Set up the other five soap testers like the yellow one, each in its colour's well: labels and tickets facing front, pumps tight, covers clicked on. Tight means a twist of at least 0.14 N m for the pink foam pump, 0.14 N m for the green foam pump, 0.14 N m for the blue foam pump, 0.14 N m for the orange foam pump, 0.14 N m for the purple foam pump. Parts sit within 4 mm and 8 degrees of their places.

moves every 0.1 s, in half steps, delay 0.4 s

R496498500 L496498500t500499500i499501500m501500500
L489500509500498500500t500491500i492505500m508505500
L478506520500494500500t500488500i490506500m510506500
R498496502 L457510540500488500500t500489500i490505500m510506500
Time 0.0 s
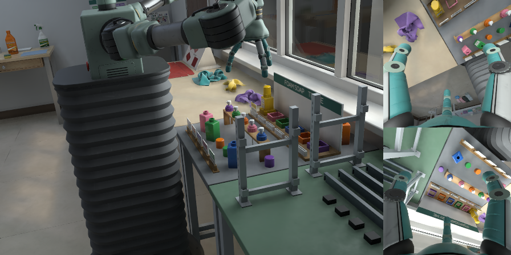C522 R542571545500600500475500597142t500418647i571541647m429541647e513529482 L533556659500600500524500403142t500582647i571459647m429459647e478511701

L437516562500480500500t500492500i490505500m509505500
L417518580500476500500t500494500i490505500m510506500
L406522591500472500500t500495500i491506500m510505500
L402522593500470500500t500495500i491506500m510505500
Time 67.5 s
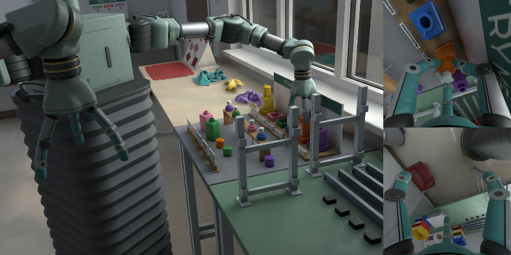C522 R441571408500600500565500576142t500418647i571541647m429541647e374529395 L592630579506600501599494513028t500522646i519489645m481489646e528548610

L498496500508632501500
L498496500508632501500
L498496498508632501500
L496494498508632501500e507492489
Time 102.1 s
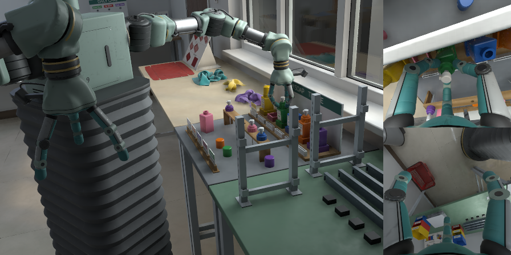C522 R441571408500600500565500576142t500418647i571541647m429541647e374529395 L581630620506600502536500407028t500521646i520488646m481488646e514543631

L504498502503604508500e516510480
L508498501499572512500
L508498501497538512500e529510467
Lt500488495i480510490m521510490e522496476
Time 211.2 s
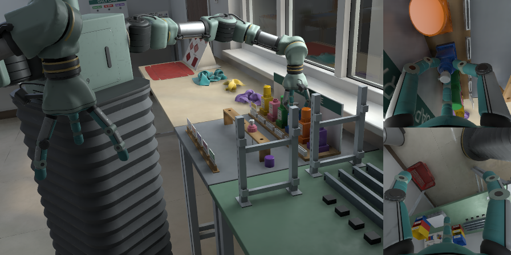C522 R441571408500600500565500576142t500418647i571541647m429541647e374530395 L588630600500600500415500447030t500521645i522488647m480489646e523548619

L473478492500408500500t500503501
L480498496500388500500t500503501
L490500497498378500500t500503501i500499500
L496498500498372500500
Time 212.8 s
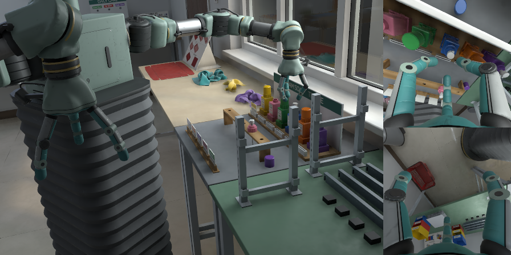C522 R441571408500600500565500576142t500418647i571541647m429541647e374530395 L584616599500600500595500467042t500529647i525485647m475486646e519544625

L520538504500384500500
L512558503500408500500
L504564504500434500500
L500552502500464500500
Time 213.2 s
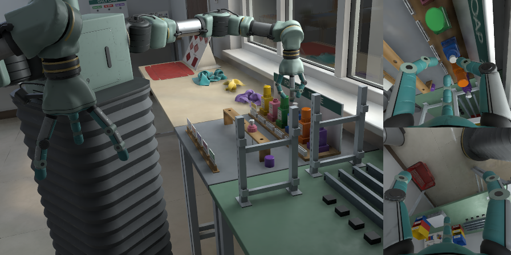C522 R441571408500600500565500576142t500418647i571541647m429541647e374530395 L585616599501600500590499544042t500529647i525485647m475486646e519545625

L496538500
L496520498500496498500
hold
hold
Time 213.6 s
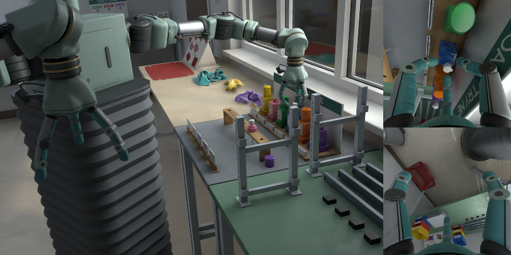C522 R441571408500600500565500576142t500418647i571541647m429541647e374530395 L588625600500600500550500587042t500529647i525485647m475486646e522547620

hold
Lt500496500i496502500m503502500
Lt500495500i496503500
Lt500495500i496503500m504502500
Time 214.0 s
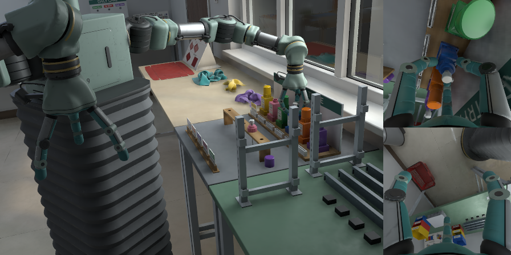C522 R441571408500600500565500576142t500418647i571541647m429541647e374530395 L588630600500600500544500590042t500529647i525485647m475486646e523549619

Lt500495500i496503500m504502500
Lt500495500i496502500m500499500
Lt500499500i499500500m501500500
Lt500492496i489506495m511506495
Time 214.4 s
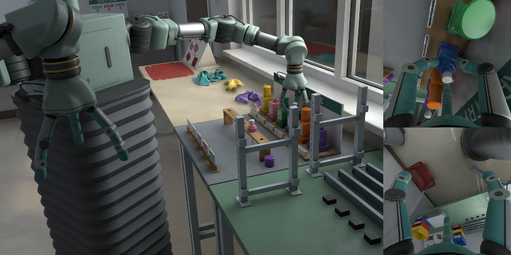C522 R441571408500600500565500576142t500418647i571541647m429541647e374530395 L588630600501600500544500590036t500525647i522487647m477487646e523549619

Lt500486493i482511490m519512490
L496496500500506500500t500485493i481511489m520512490
L492496499503532494500
L486496497505566490500t500487494
L486496497507596489500i482509491m519510491
L488496497506614495500
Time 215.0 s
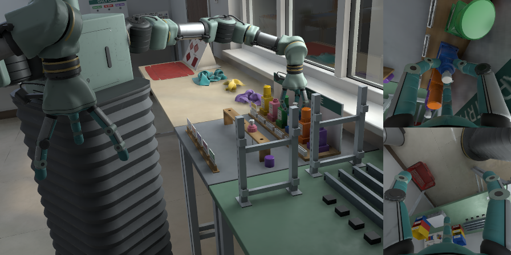C522 R441571408500600500565500576142t500418647i571541647m429541647e374530395 L588630600501600500544500590029t500521646i520489646m479488646e523549619

L494498499508620499500
L496498498508624501500
L498498498508624501500
L496498500508624503500t500484493i480511489m522511489
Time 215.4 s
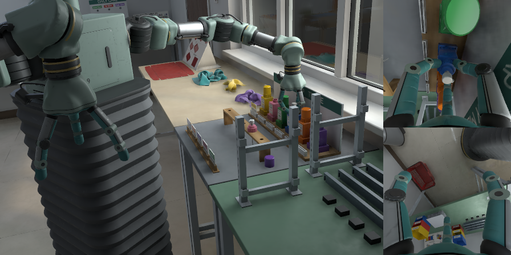C522 R441571408500600500565500576142t500418647i571541647m429541647e374530395 L587630600506600502575494566029t500521646i519489646m479489646e520548623

L496498500508624503500t500482492i477512487m525513487
L496498500508624501500t500480490i475513485m527514484
L498498500508626501500t500481490
L496498500508626501500
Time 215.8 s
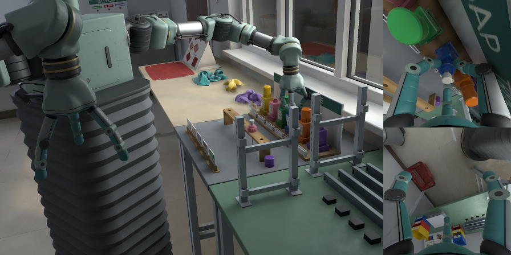C522 R441571408500600500565500576142t500418647i571541647m429541647e374530395 L587630600507600502600493507029t500521646i519489646m479489646e520548623

L496496500508624501500
L496496500508624501500
L498496500508624501500
L498496500508624501500
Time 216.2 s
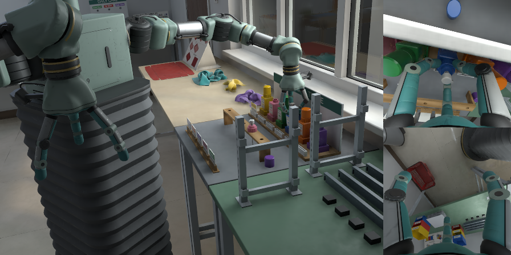C522 R441571408500600500565500576142t500418647i571541647m429541647e374530395 L587630599507600501578496437028t500520645i519489646m479488646e520548623

L498496500508624501500e505494493
L496496500508626501500t500488494i482510490m521509490
L496496500508626501500t500486494i482514490m524508489
L498496500508624503500t500484493i482517488m529508486
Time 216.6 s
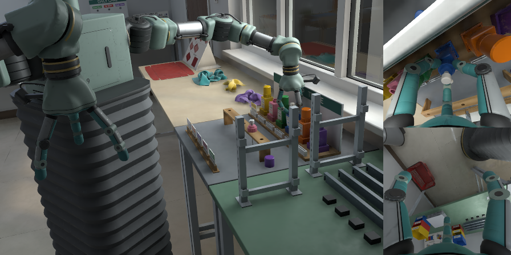C522 R441571408500600500565500576142t500418647i571541647m429541647e374530395 L586630599507600501514500401028t500520645i519489646m479488646e520548623

L504496502505618508500t500482491i481521486m532506484
L508498503501608512500i482523486m532504484
L506498501499574512500i482527485m529500486
L504496500501540506500t499482491i483530484m526496489
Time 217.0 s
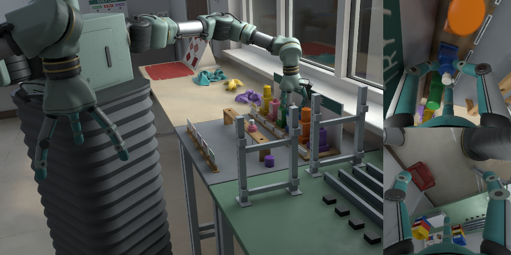C522 R441571408500600500565500576142t500418647i571541647m429541647e374530395 L586631599507600501436505423028t500520645i515484645m476493646e520547623

Lt499482491i485534484m526492490
Lt499482491i485536483m522489492
Lt499482491i485537482m523487492
Lt499486493i487530487m517492494
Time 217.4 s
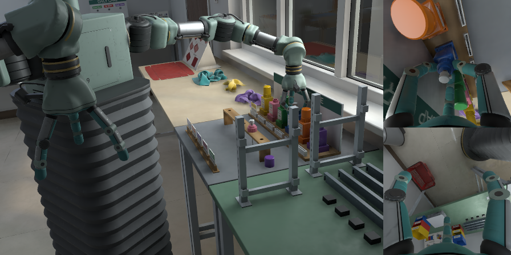C522 R441571408500600500565500576142t500418647i571541647m429541647e374530395 L587631600501600500406501467026t500520645i514479645m482499643e523548620

L496494498t500495498i494509497m505499499
L496488496t500501500i500499500m499500500
L496470498t500502500i501499500m498499500
L496450500500498500500t500503500i503499500m497498500
L494426505500486500500t500503500i503499500m496497500
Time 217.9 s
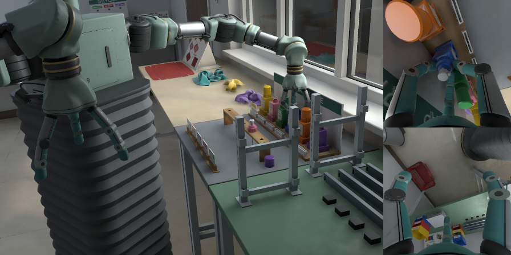C522 R441571408500600500565500576142t500418647i571541647m429541647e374530395 L588631600501600500404501472025t500520645i516479646m485500642e523548619

L491414509500466500500t500505500i506503500m493492502
L487402515500438500500t500505501i506506500m494490503
L484396521498412500500t500504501i505506500m495490503
L480392524498392500500i503504500m497493502
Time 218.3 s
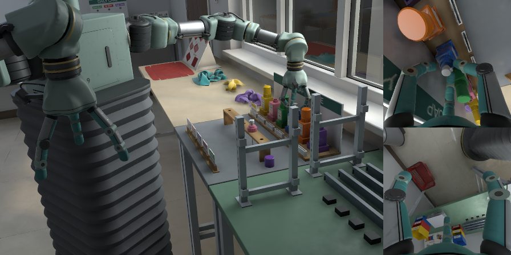C522 R441571408500600500565500576142t500418647i571541647m429541647e374530395 L588626600501600500404501471030t500523646i518477646m482499643e523547620

L478390526500382500500i502503500
L478392528500378500500t500501500m499498501
L478392528500378500500
L478398526500382500500
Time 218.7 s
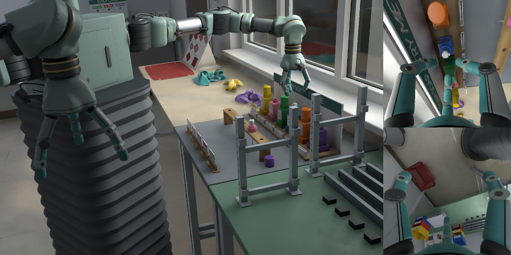C522 R441571408500600500565500576142t500418647i571541647m429541647e374530395 L586609603501600500422500437040t500528646i524483646m476489645e519543624

L480402524500390502500
L484416520500412502500
L489430513500438500500
L492454505500466500500
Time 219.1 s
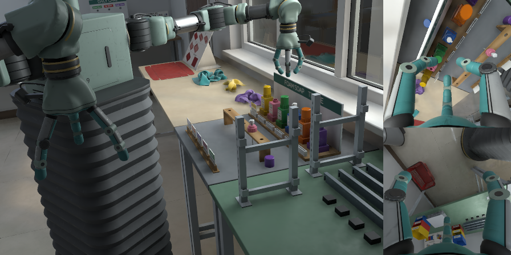C522 R441571408500600500565500576142t500418647i571541647m429541647e374530395 L582589608501600500492500400043t500529647i526485646m475486647e515539630

hold
hold
hold
hold
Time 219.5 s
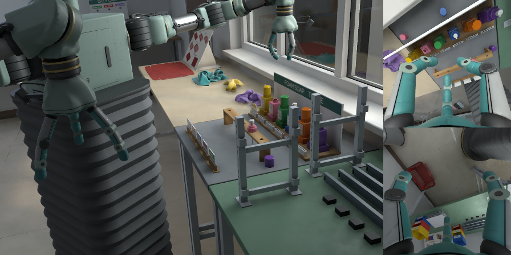C522 R441571408500600500565500576142t500418647i571541647m429541647e374530395 L581577611501600500533500406043t500529647i526485646m475486647e515537630

Lt500516501i494503501m506503501
hold
Lt500516500i494503501m506503501
Lt500511499i494504501m506503501
Li494504500m507504500
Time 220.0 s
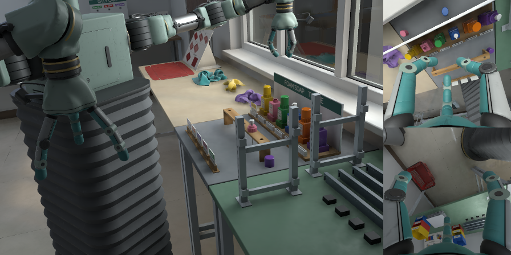C522 R441571408500600500565500576142t500418647i571541647m429541647e374530395 L581576611500600500537500407043t500530647i525485646m475486647e515537630

L496496500i493505500m508505499
Li493504498m507504498
hold
hold
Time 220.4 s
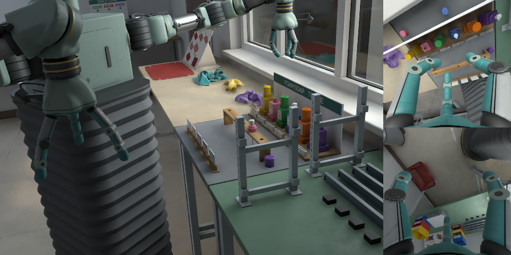C522 R441571408500600500565500576142t500418647i571541647m429541647e374530395 L580576611500600500536500407045t500550647i518489648m482490648e515537630

B500501499
B496506495
B489517486
B481530475
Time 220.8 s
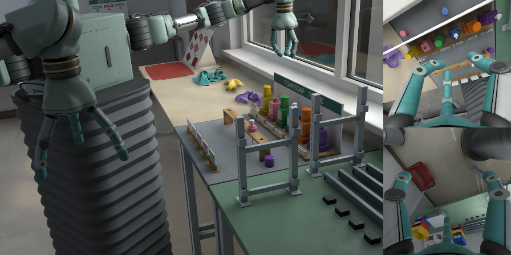C522 R441571408500600500565500576142t500418647i571541647m429541647e374530395 L580576611500600500536500407035t500552647i511494647m489494647e515537630

B475541465
B470549459
B468553456
B467555455
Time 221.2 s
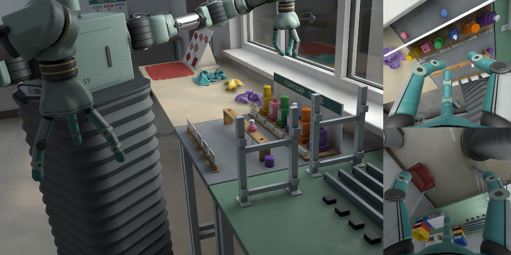C522 R438572410500600501567499574142t500418647i571541647m429541647e372530399 L583575609501600501534500406035t500552647i511494646m490494647e517537631

B469552456
B472546460
B477537468
B484526478
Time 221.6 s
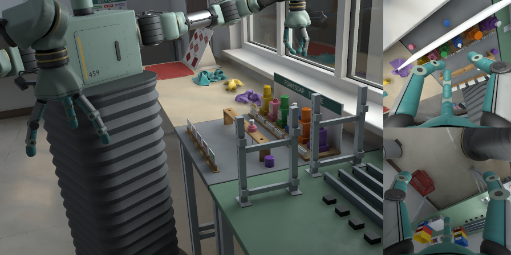C522 R428571434500600500575500566142t500418647i571541647m429541647e362530425 L595576614501600499523499403035t500552647i511494646m490494647e531537640

B492513489
hold
hold
hold
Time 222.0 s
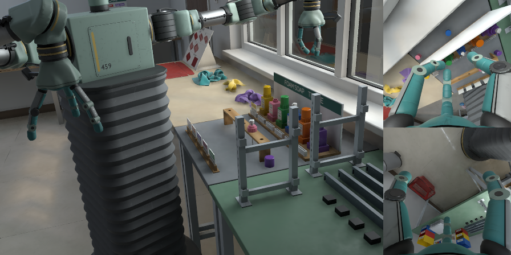C522 R421571453500600500582500557142t500418647i571541647m429541647e353530456 L608576614500600500512500401035t500552647i511494646m490494647e549537647

hold
hold
hold
hold
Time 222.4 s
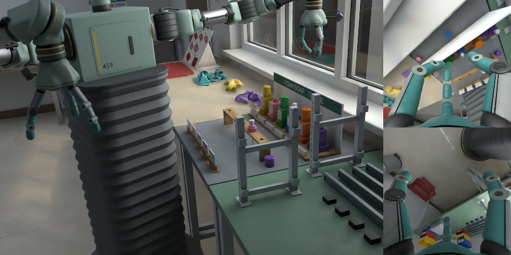C522 R420572452500600501583500556142t500418647i571541647m429541647e352531458 L607575612501600500511500401035t500552647i511494646m490494647e550537648

hold
hold
L496498498
R496508502e504512500 L496508502e502512496
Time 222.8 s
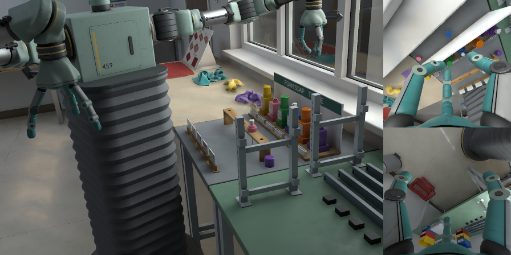C522 R421571454500600500582500557142t500418647i571541647m429541647e353530457 L608576613500600500511500401035t500552647i511494646m490494647e549537648

R498524504e504528500 L496524504e502528496
R498544504e504548500 L498544504e502546496
R498560502e504560498 L498558502e502558496
R498568500e502566498 L498566500e502562498
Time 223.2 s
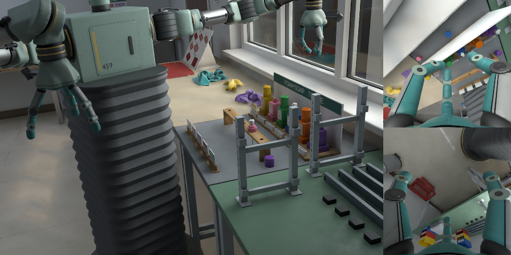C522 R421572453500600500583500556142t500418647i571541647m429541647e353530457 L608576612500600500511500401035t500552647i511494646m490494647e549537648

R496564498e502564498 L496562498e502560498
R496556498e502558500 L496554500e502554496
R496550500e502552500 L496548500e502552496
R496548502e504552500 L496546502e502552496
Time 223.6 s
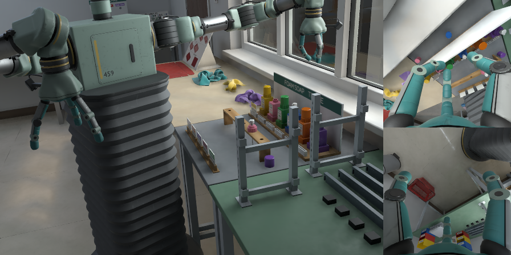C522 R421580454500600500582500557142t500418647i571541647m429541647e353537457 L608584613500600500511500401035t500552647i511494646m490494647e549543648

R498542502e504548500 L496540500e503552492
R498528500e506536499 L498526500e505540492
R498512500
hold
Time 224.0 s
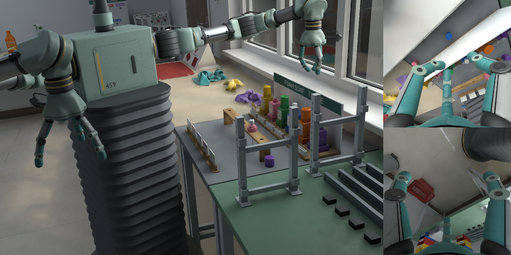C522 R421590453500600500582500557142t500418647i571541647m429541647e352547457 L608595613500600500511500401035t500552647i511494646m490494647e549554648

hold
hold
hold
hold
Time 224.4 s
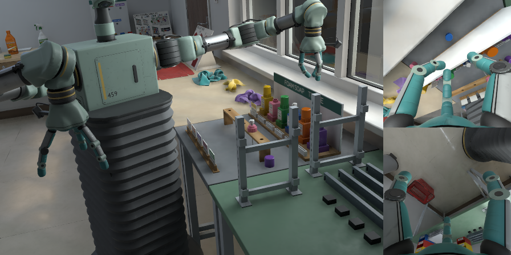C522 R421595453500600500583500556142t500418647i571541647m429541647e353554457 L608600613500600500511500401035t500552647i511494646m490494647e549561648

L506510503500500502500
L517520507498500504500
L523530508499500506500
L523530508499500506500
L516522505
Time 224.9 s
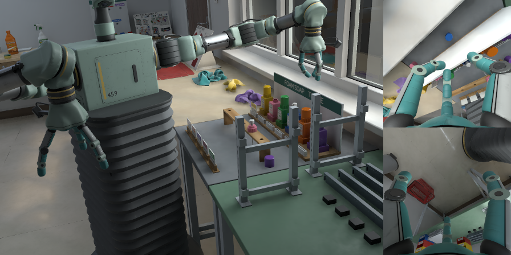C522 R421595453500600500582500557142t500418647i571541647m429541647e353554457 L608599613500600500511500401035t500552647i511494646m490494647e550561648

L506512503
hold
L496500502
hold
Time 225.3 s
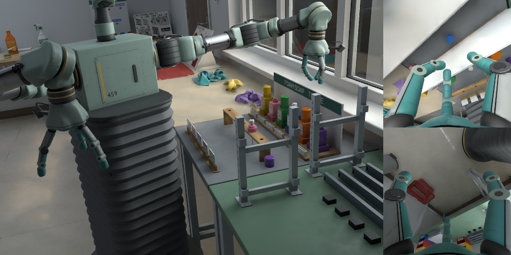C522 R421595453500600500582500557142t500418647i571541647m429541647e353554457 L611604614497600499511499401035t500552647i511494646m490494647e551561645

L498498500
hold
hold
hold
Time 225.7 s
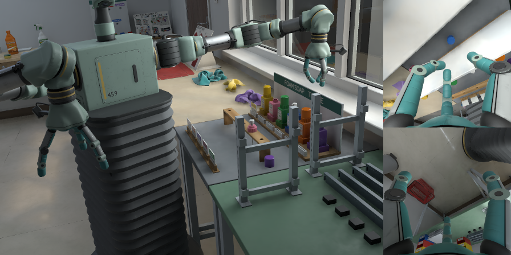C522 R421595453500600500582500557142t500418647i571541647m429541647e353554457 L612606615496600499511499401035t500552647i511494646m490494647e551561644

L498508496
L497522492500502500500
L499546492
L497564494
L498580498
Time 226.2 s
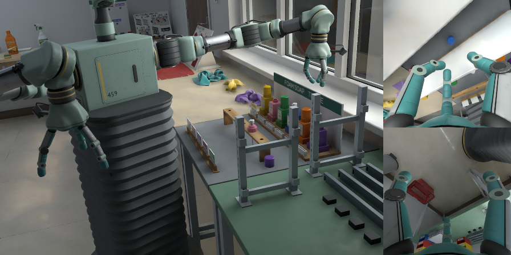C522 R421595453500600500582500557142t500418647i571541647m429541647e353554457 L613606614496600499511499401035t500552647i511494646m490494647e551561644

L496586500
L496590502500500498500
L496592502
L498590502
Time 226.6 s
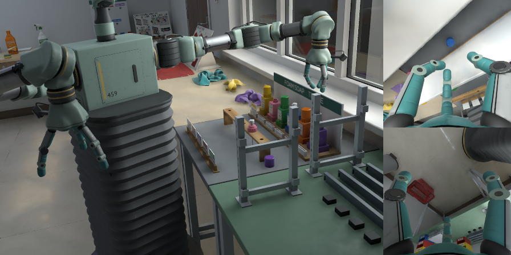C522 R421595453500600500582500557142t500418647i571541647m429541647e353554457 L613613613496600499510500401035t500552647i511494646m490494647e552563643

L498588500
L498580500
L498572500
L498554502
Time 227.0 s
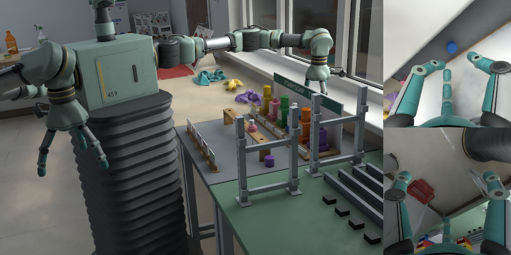C522 R421595453500600500582500557142t500418647i571541647m429541647e353554457 L613632613497600500510500401035t500552647i511494646m490494647e551567644

L496538502
L496522500
L496510500
L498502500
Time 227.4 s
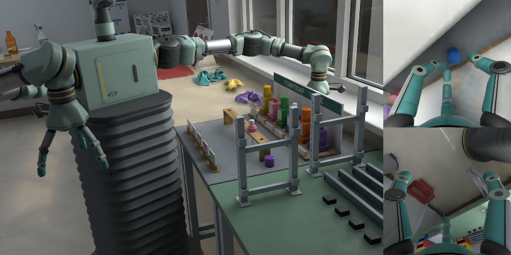C522 R421595453500600500582500557142t500418647i571541647m429541647e353554457 L613645613497600500510500401035t500552647i511494646m490494647e552570642

hold
hold
hold
Lt500482500i496502500m503502500
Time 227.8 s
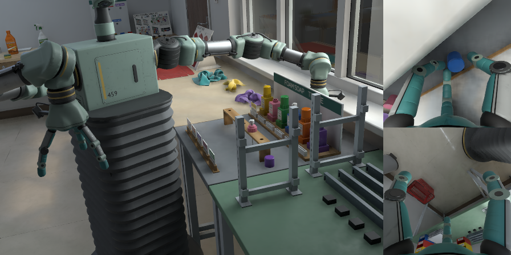C522 R421595453500600500582500557142t500418647i571541647m429541647e353554457 L613651613497600499510500401035t500552647i511494646m490494647e552572641

hold
hold
Lt500492500i498502500m503502500
Lt500489498i497504499m504504498
Lt500485497i496506498m506506497
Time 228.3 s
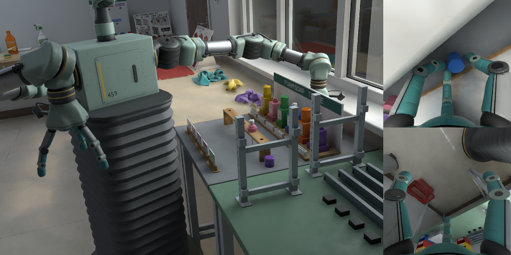C522 R421595453500600500582500557142t500418647i571541647m429541647e353554457 L613651613497600499510500401027t500543647i509495646m491495647e552572641

Lt500483495i495508497m506508496
Lt500481494i494510496m507510495
Lt500480493i493512494m507512494
hold
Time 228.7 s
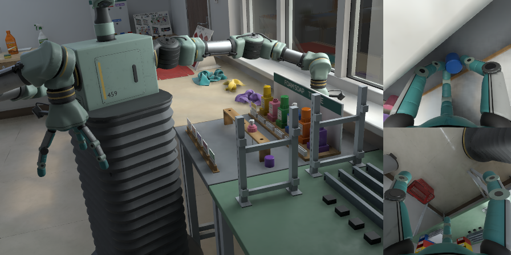C522 R421595453500600500582500557142t500418647i571541647m429541647e353554457 L613650613497600499510500401022t500537648i508494648m492494648e552572641

hold
L496486500
L496472500
L498450500
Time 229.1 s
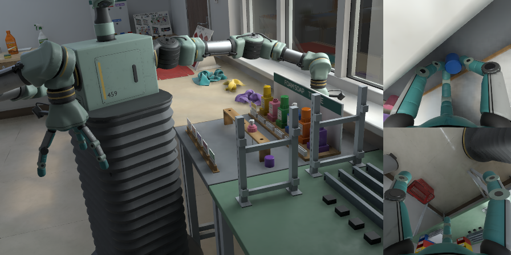C522 R421595453500600500582500557142t500418647i571541647m429541647e353554457 L613650613497600499510500401021t500536647i508494648m492493648e552572641

L498434500
L498416500
L496406500
L496398500
L498396500
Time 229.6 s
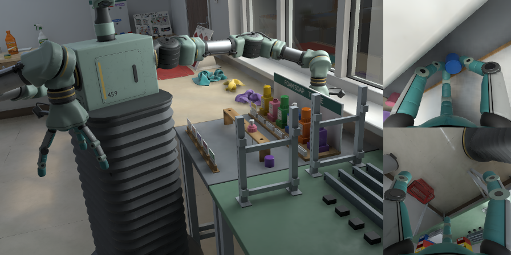C522 R421595453500600500582500557142t500418647i571541647m429541647e353554457 L613647613497600500510500401021t500535647i508494648m492493648e552570642

L498392500
L498394500
L496414500
L496436498500496500500
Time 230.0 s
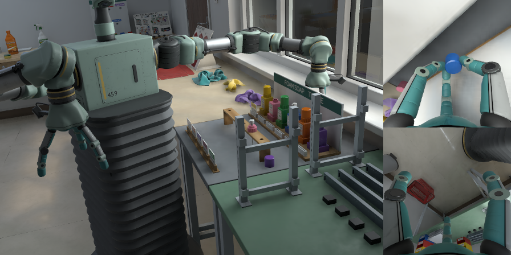C522 R421595453500600500582500557142t500418647i571541647m429541647e353554457 L613632613497600499510500401021t500535647i508494648m492493648e551567645

L492450497502484500500
L487452493502466500500
L477448486502438500500
L468446481502412500500
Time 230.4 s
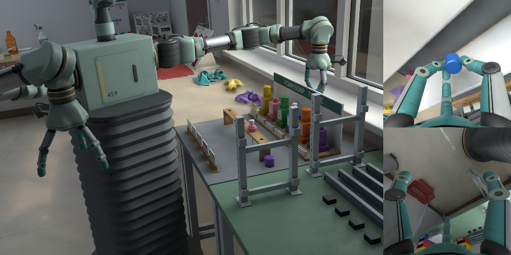C522 R421595453500600500582500557142t500418647i571541647m429541647e353554457 L613613613497600499510499401021t500535647i508494648m492493648e551563644

L460444477502392498500
L456448478504382498500
L456454476502378498500
L456460476502376500500
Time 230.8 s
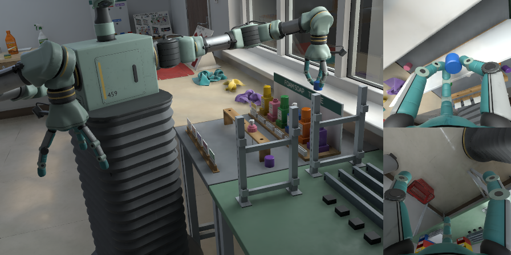C522 R421595453500600500582500557142t500418647i571541647m429541647e353554457 L612606612497600499528500404021t500535647i508494648m492493648e551562644

L458470476500376500500
L458478476500376498500
L458492476500376498500
L456504476500378498500
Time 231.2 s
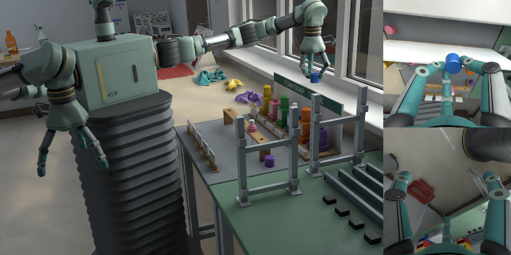C522 R421595453500600500582500557142t500418647i571541647m429541647e353554457 L605598608499600500582500442021t500535647i508494648m492493648e550561646

L458520478498382498500
L460534477498390498500
L462550479498396498500
L464564481498400498500
